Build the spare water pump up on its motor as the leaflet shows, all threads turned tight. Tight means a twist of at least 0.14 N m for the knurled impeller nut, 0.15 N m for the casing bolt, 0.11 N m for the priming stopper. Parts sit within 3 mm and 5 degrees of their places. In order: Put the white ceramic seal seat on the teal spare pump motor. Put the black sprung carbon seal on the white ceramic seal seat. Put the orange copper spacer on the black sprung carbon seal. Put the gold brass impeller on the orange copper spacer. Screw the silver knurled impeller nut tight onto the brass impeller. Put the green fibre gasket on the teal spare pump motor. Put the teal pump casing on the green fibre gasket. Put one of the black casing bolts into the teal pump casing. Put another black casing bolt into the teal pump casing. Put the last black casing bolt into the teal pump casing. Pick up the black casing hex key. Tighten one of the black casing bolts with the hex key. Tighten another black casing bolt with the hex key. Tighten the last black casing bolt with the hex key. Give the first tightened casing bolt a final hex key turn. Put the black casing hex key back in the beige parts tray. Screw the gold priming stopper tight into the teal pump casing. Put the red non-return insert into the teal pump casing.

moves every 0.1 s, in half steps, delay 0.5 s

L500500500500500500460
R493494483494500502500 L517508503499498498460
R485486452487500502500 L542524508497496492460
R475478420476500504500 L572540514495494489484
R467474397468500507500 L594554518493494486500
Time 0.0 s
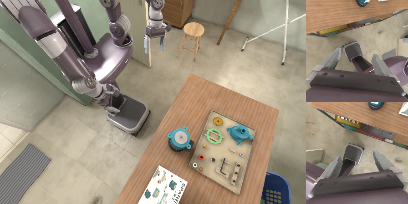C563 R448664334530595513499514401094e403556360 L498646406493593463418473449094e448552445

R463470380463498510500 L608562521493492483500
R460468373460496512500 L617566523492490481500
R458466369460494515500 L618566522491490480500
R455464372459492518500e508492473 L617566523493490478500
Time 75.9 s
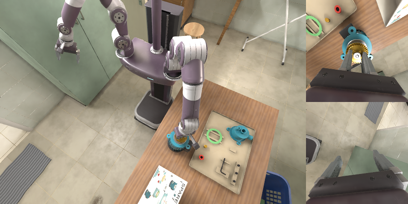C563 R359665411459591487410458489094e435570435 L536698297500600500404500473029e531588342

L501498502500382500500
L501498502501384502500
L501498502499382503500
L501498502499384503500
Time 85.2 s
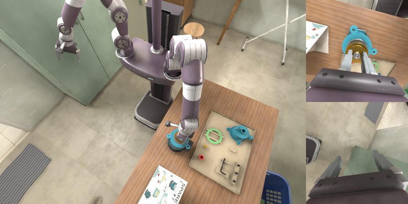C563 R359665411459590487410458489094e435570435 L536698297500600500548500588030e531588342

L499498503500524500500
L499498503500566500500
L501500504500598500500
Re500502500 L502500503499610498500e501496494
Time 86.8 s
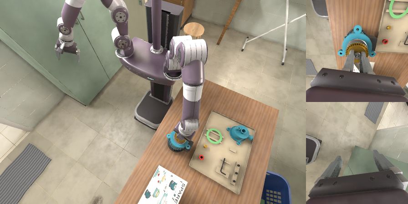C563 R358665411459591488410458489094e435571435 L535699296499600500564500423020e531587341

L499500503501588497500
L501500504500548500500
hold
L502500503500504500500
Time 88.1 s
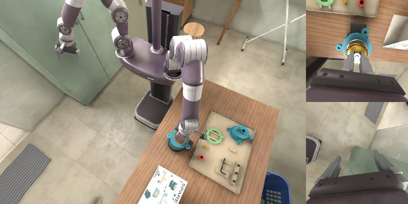C563 R359665411459591488410458489094e435571435 L535699297500600500442500419034e531587342

L504470502500496500500
L509462503500492500500
L517470503499478503500
L522486504502458506500
L527502504503442508500
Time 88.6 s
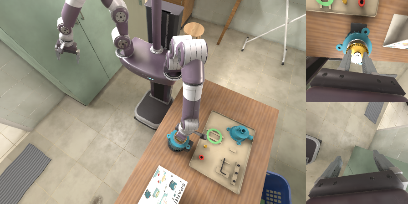C563 R359665411459590488410458489094e435571435 L536696297500600500442500419034e531587343

L529512504504436509500
L532516505504438509500
L532516505503438508500
L532514505504436507500
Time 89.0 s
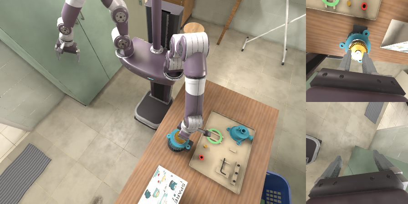C563 R359665411459591487410458489094e435571435 L539692297497600500461499408034e533584345

L533514507506436508500
L534514504506438508500
L534516504506438508500
L532516505506438508500
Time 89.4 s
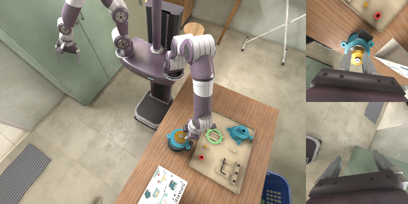C563 R359665411459591487410458489094e435571435 L546695298491600500506500400034e538586344

L532514505506436508500
L532514505506436508500
L534514504506438508500
L534514504506438508500
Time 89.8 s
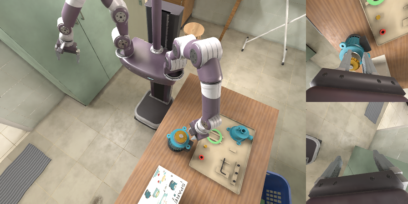C563 R359665411459591487410458489094e435571435 L553699299485599499550507414034e544589342

L534514504507438510500
L534516504506438513500
L534516504506438513500
L534514504508438512500
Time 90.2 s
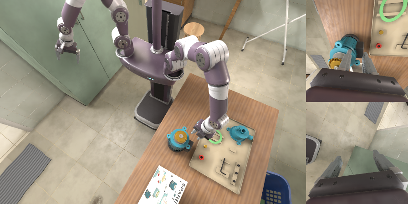C563 R359665411459591487410458489094e435571435 L558702299481598496580513441034e550592342

L534514504508438512500
L534514504508438512500
L534516504509438513500
L533514502509440513500
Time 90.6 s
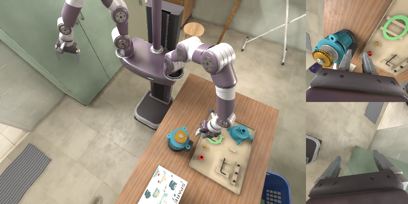C563 R359665411459590487410458489094e435571435 L565705300476597491596523482034e557595342

L534516504509440513500
L534514504507440514500
L534514504508438516500
L536514503508438516500
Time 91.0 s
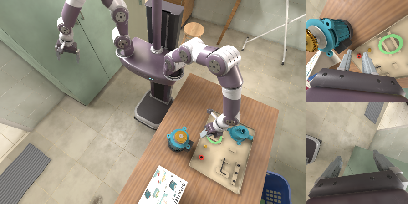C563 R359665411459590487410458489094e435571435 L574709300472595485589532533034e563598342

L536516503508440516500
L536514503508442519500
L536514503508442519500
L536516503508440519500
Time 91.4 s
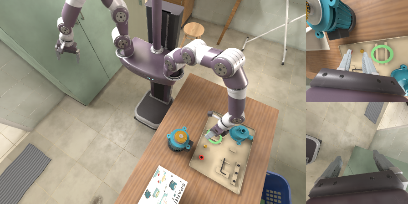C563 R359665411459590487410458489094e435571435 L581713301470593478561537570034e569602343

L536516503509440520500
L537514504509440520500
L538514503509440520500
L537516502507440522500
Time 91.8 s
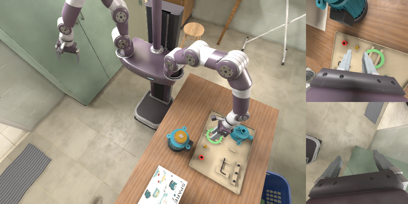C563 R359665411459590487410458489094e435571435 L588716301469591472527537589034e575607345

L537516502507440524500
L536516503507442524500
L538516503507442524500
L536518503508444526500
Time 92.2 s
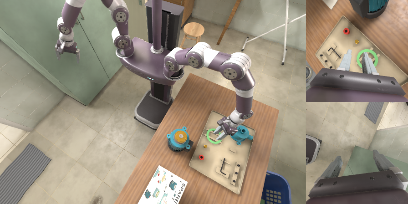C563 R359665411459590487410458489094e435571435 L595719301469588464481531593034e581612347

L533520502508444526500
L527528504507450524500
L524534503504464517500
L517530500502478511500
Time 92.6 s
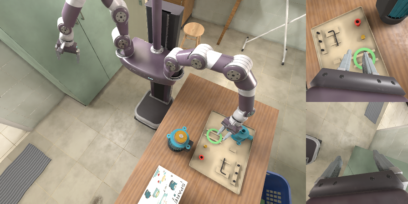C563 R359665411459590487410458489094e435571435 L603723302470585456439518577034e587617349

L508514502
L501502502
hold
hold
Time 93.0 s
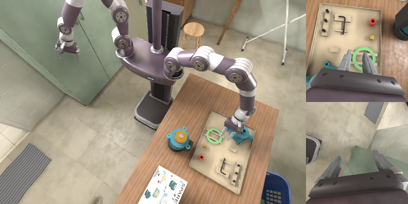C563 R359665411459590487410458489094e435571435 L610729302472582451414502552034e591625351

hold
hold
L497498499
hold
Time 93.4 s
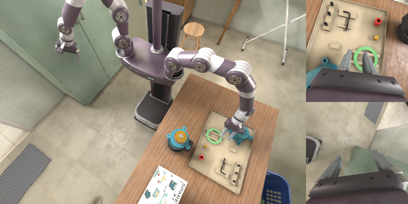C563 R359665411459590487410458489094e435571435 L611731302473582450412500548034e592627351

hold
hold
L500512500
L501526502
L501522502
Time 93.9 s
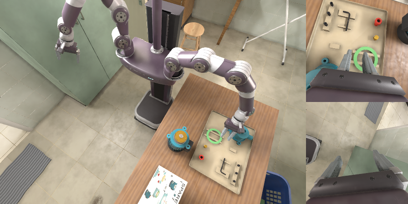C563 R359665411459590487410458489094e435571435 L611731302473582450412500548034e592627351

hold
hold
hold
hold
L495520496500500500491
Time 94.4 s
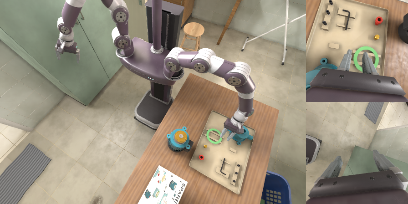C563 R359665411459590487410458489094e435571435 L611735302472582450412500548034e593630351

L492540491
L492544491
L495536496499500498500
L497526499
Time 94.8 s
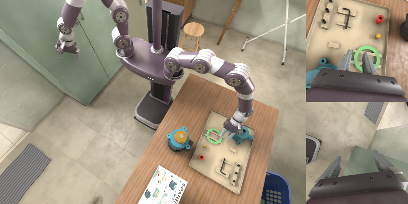C563 R359665411459590487410458489094e435571435 L611735302473582450412500548034e593630351

L498518501
L498508501
hold
hold
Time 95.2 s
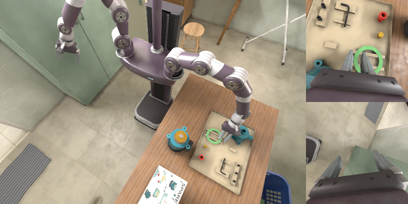C563 R359665411459590487410458489094e435571435 L610744300472582450412500548025e593638349

L498498501500500500475
hold
hold
hold
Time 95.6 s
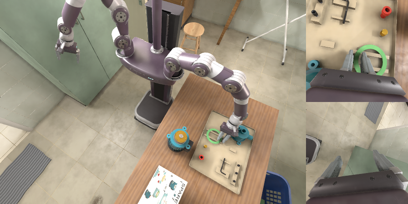C563 R359665411459590487410458489094e435571435 L610746300473582450412500548025e593640349

hold
hold
hold
hold
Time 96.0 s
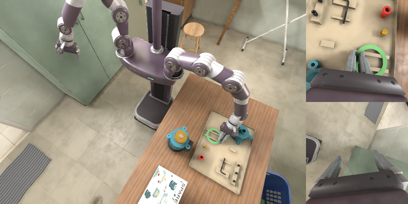C563 R359665411459590487410458489094e435571435 L610746300473582450412500548013e593640349

L498496501
L498486501
L498472501
L498458501
L496448501499502498500
L493434500499516491500
L490424499499534481500
L487420499497546473500
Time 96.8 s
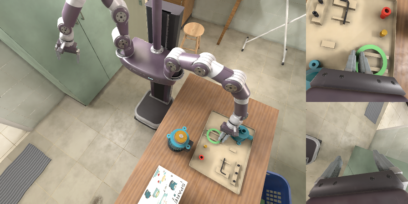C563 R359665411459590487410458489094e435571435 L610744300473582449412501548013e593638349

L484420498496554469500
L484422498498558468500
L486422497498558468500
L486420497496560469500
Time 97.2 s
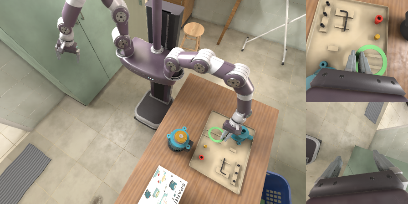C563 R359665411459590488410458489094e435571435 L609729300474584452421509560013e590626349

L484420498497560471500
L486422500497560471500
L484424498497560471500
L485420496497562471500
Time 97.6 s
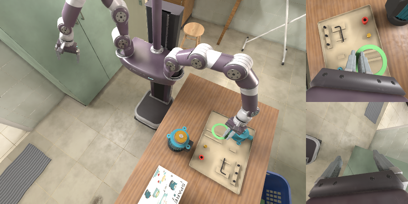C563 R359665411459590488410458489094e435571435 L606713300476589460455526585013e583611349

L483420497498560472500
L482424495498560472500
L479430495498562472500
L477434494499562474500
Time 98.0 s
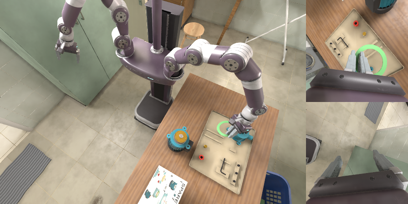C563 R359665411459590488410458489094e435571435 L604699299479592466495534594013e575599351

L474438493499562474500
L473446492500560476500
L471448488499562477500
L468452488499562477500
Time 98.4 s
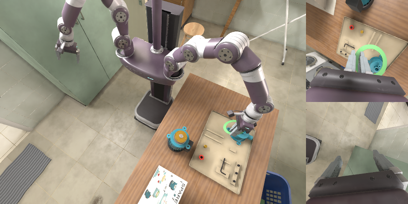C563 R359665411459590488410458489094e435571435 L600682298486595473548531582013e567590353

L467458486499560477500
L464462486499562477500
L462466487500562478500
L461470485500562478500
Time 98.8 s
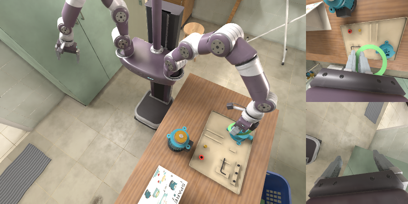C563 R359665411459590488410458489094e435571435 L595673296491597477579521557013e559584355

L458474485500560478500
L457476483500560478500
L454480482500562478500
L452484479500562478500
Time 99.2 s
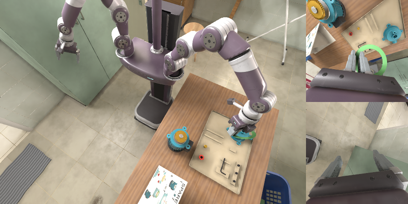C563 R359665411459590488410458489094e435571435 L588665293497598479598506516013e552580356

L452488479498560479500
L451490477498560479500
L449492479498562479500
L444496478500562478500
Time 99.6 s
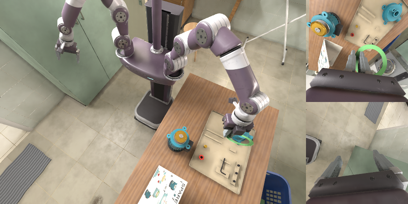C563 R359665411459590488410458489094e435571435 L579660289504598479595490471013e545578357

L443498476500562478500
L442502474498560479500
L443506476498562479500
L446508476497562478500
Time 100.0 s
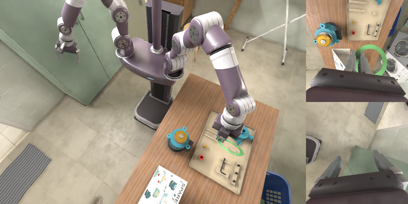C563 R359665411459590488410458489094e435571435 L568658283509596475566476429013e540576358

L446510476497560478500
L447514475496560476500
L451516477497556478500
L468510488497536485500
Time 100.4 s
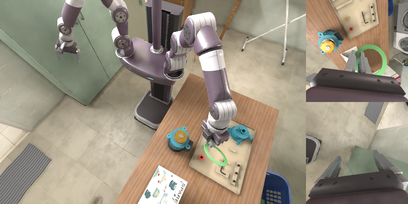C563 R359665411459590488410458489094e435571435 L557659278511595471530469410013e535576357

L489502498499514496500
hold
hold
hold
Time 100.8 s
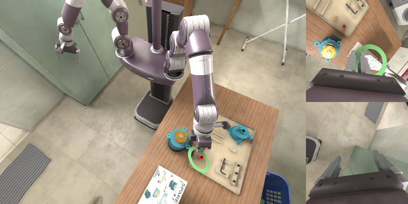C563 R359665411459590488410458489094e435571435 L545662272513592464481467408013e531577355

hold
hold
L502498503
hold
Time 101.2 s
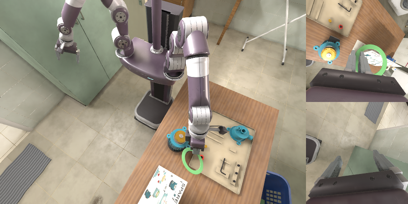C563 R359665411459590487410458489094e435571435 L545663272513592463478467408013e531577355

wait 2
L480510492498524489500
L461522481497548478500
L451528477495560472500
L452532479495560472500
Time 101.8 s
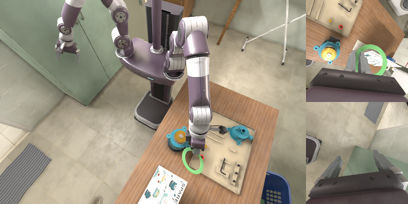C563 R359665411459590487410458489094e435571435 L545663272513592463478467408013e531577355

L455536480495560472500
L456538481494558470500
L459544482496558469500
L460548484495558467500
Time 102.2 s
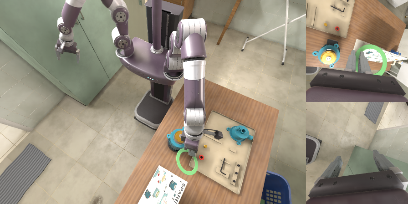C563 R359665411459590487410458489094e435571435 L539666269514590459450470419013e528578353

L464550483493556468500
L468548485494550473500
L481530493496530483500
hold
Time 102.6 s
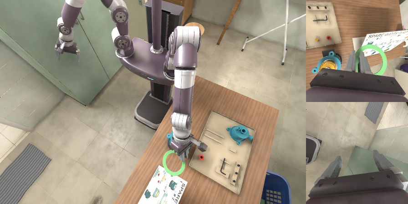C563 R359665411459590487410458489094e435571435 L530675265514586451416484448013e524582348

L499498503499502498500
hold
hold
B499500500
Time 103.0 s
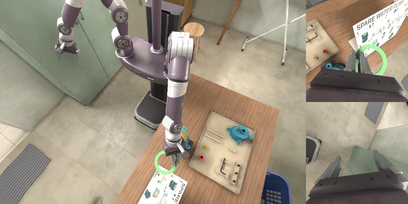C563 R359665411459591488410458489094e435571435 L523685261512582444402500479013e521589344

B492500500
B479500500
B464499499
B451499499
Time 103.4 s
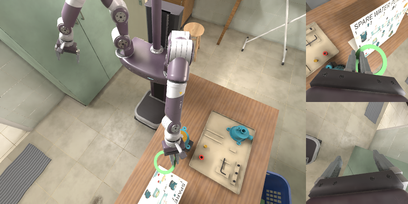C563 R359665411459591488410458489094e435571435 L523685261512582444402501480013e521589345

L505494511498500501500 B443499499
B439499499
B441499499
B446499500
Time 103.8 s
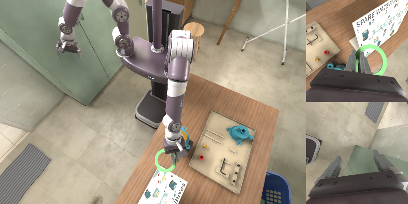C563 R362665417460591488410458489094e440571442 L526685267512582444402501480013e525589352

L498500497 B457500500
B471500499
B486500499
hold
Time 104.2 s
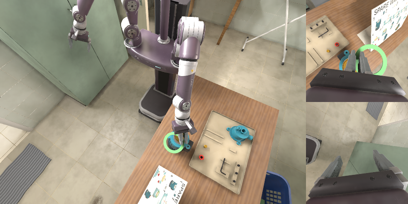C563 R376665443459590487410458490094e451571463 L540684293512582443402500481013e537589373

hold
hold
hold
hold
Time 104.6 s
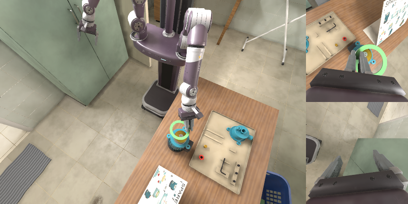C563 R381665453459590487410458490094e457571475 L545684302511581443402500481013e543589384

hold
hold
hold
hold
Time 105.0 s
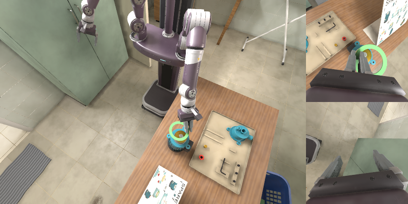C563 R380665451459591488410458490094e457571475 L544685301512582444402501481013e543589384

hold
L504508502
L504520502
L504522499
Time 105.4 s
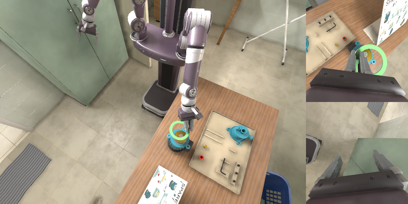C563 R380665451459591488410458490094e457571475 L544685301512582444402501481013e543589384

L503518501
L503510501
hold
L502498503
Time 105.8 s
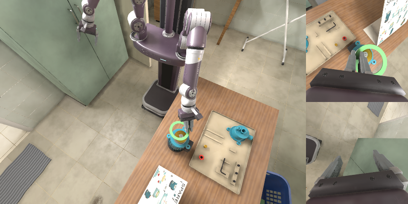C563 R380665451459591488410458490094e457571475 L545687301512582444402501481013e543591383

hold
L501498502
L502494492501498490500
L505492482501498480500
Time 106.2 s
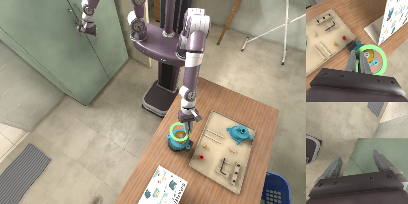C563 R380665451459591488410458490094e457571475 L545690300512582444402501481013e543593383

L505494479502500474500
L505494479502500474500
L501500487503500472500
L497506495504500471500
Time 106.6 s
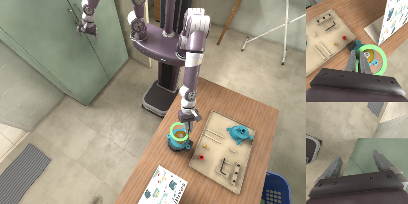C563 R381665451459590488410458490094e457571475 L545689300514582444402503480013e543593382

L496510501504500471500
L496512501505500472500
L497516502503500476500
L499516503502500484500
